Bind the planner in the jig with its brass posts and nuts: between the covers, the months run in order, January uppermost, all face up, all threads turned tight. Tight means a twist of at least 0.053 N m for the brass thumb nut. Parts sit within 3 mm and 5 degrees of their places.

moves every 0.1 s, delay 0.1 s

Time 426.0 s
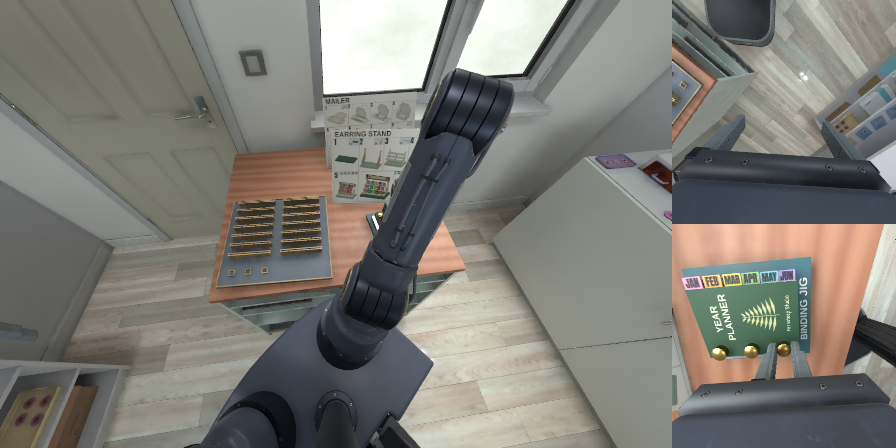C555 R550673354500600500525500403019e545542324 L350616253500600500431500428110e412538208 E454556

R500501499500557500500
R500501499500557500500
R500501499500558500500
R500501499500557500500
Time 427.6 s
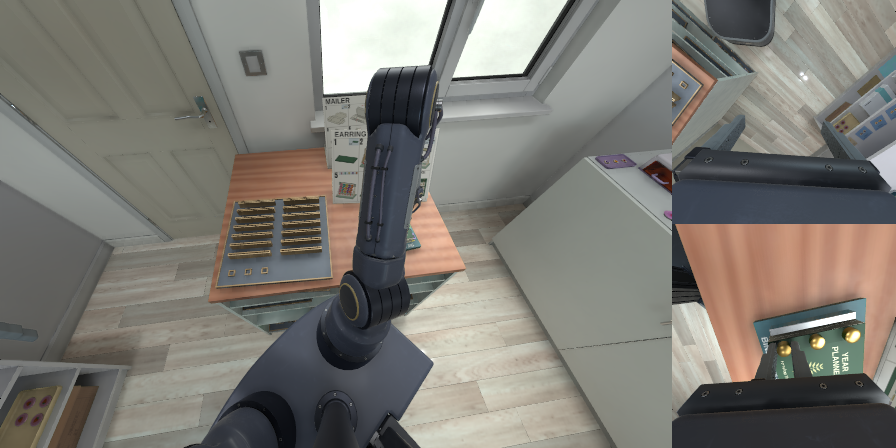C555 R550673354500600500489500599019e525544332 L350616253500600500431500428110e412537208 E454556

R500501500500557500500
R500501500500557500500
R501501500500559500500
R501501500500557500500
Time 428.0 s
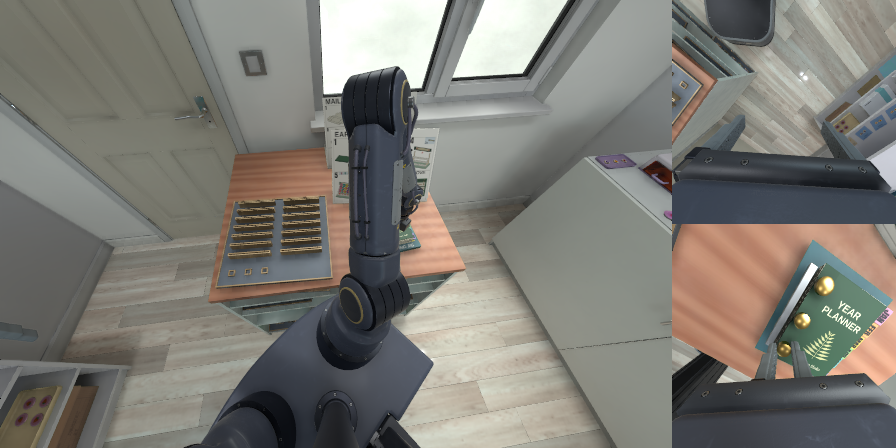C555 R550673354500600500573501568019e517546336 L350616253500600500431500428110e412537208 E454556

R501501499500558500500
R501501499500557499500
R501501500500555499500
R501501500500548499500
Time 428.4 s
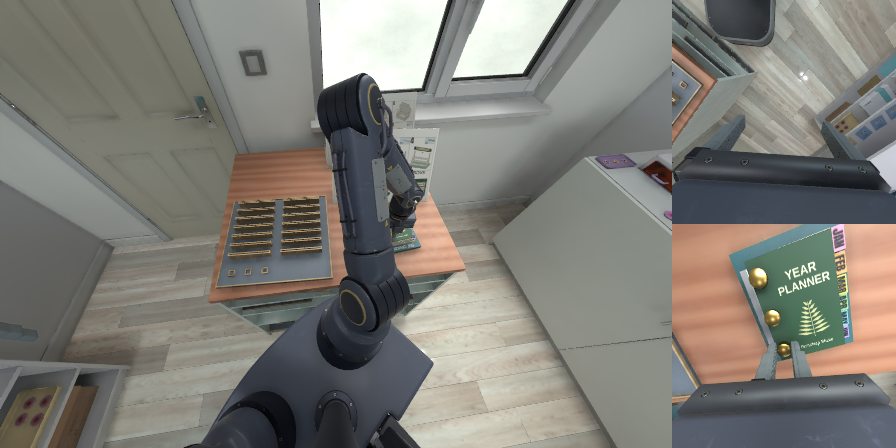C555 R550673354499600500600501492019e507551340 L350616253500600500431500428110e412537208 E454556

R501501500500537500500
R501501499500522500500
hold
hold
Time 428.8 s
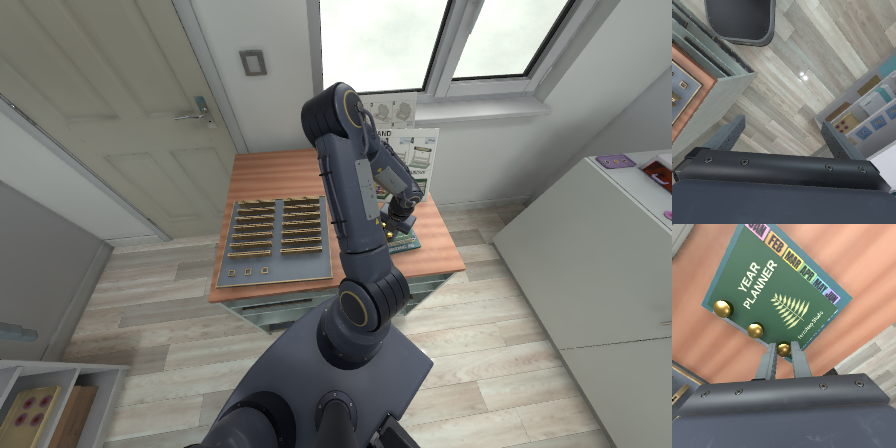C555 R550673354499600500582500443019e501555342 L350616253500600500431500428110e412537208 E454556

hold
R501501500500500499510
hold
hold
hold
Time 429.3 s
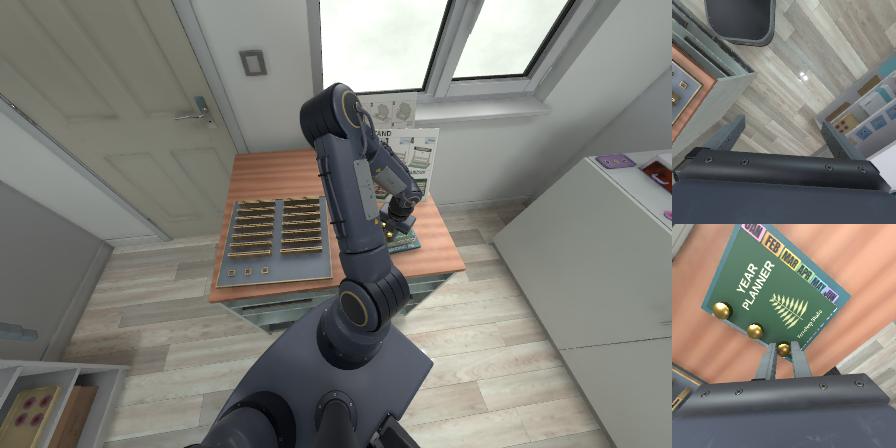C555 R550673354500600500581500442019e501556342 L350616253500600500431500428110e412537208 E454556

hold
R500499499
R500499499500493500500
R500499499500480501500
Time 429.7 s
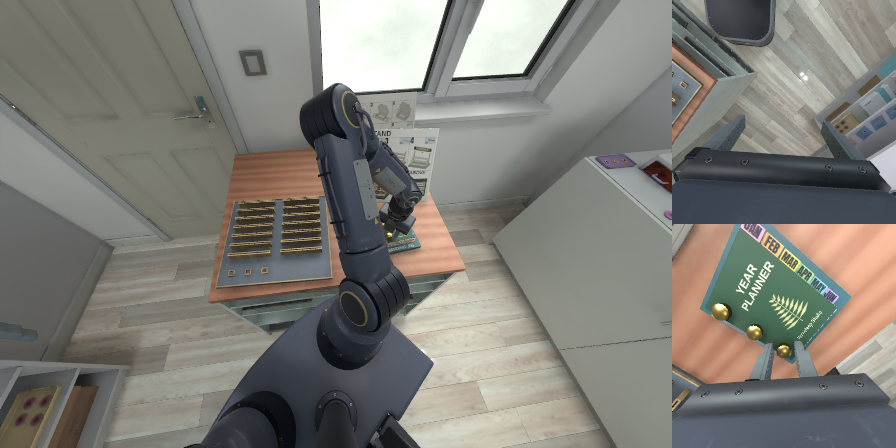C555 R550674354500600500581500442029e500556342 L350616253500600500431500428110e412537208 E454556

R500500499500465501500
R501500499501453500500
R501499499501447500500
R500499499500443500500
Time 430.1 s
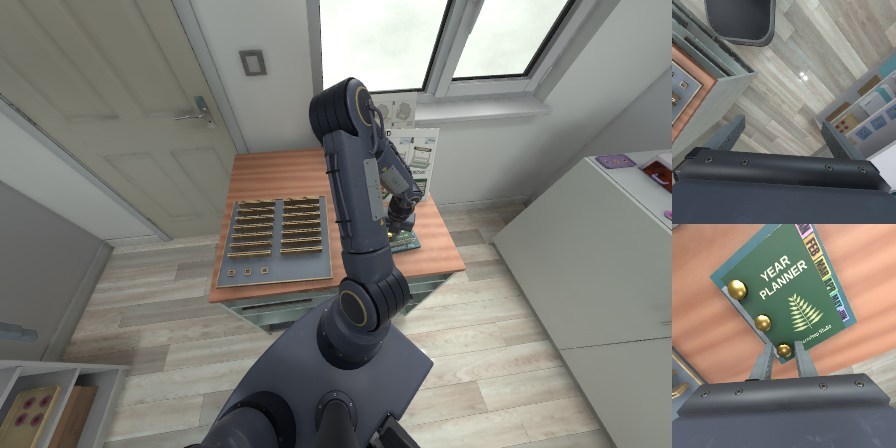C555 R550674354500600500599500483029e506552340 L350616253500600500431500428110e412537208 E454556

R500499500500443500500
R500499500500443500500
R501499499500445500500
R501500499500443500500
